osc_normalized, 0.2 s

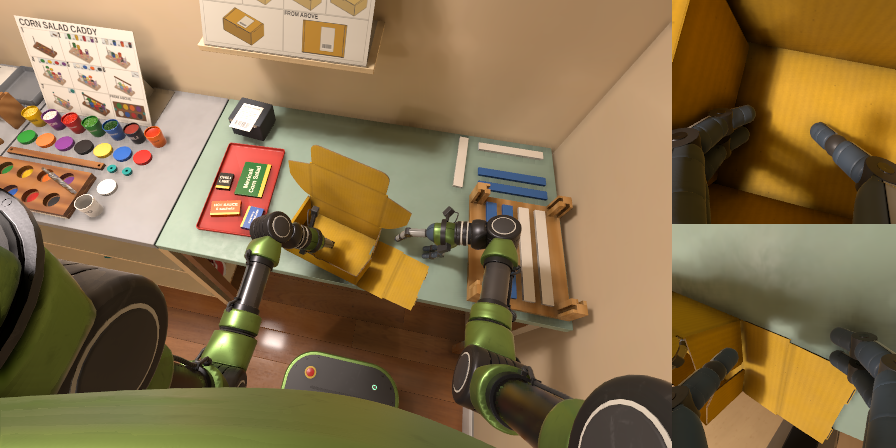R 503 -122 49, 4 50 -86, -1 -86 -50, 83, tips 0 -51 145, 12 49 147, -12 49 147. L 481 161 23, 46 2 -89, -14 -99 -9, 52, tips 0 33 145, 12 -34 146, -12 -40 148. Base. Camera 92 12 891, 45 10 -89, 21 -98 0

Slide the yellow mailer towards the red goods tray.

[0.007, 0.003, -0.004, 0.000, 0.000, 0.000, -0.33, 0.000, 0.000, 0.000, 0.000, 0.000, 0.000, 0.000, 0.000, 0.000, 0.035, -0.064, 0.247, -0.011, -0.107, -0.081, 0.05, 0.000, -0.074, -0.002, 0.000, 0.042, 0.002, 0.000, 0.015, -0.009, 0.000, 0.000, 0.000]
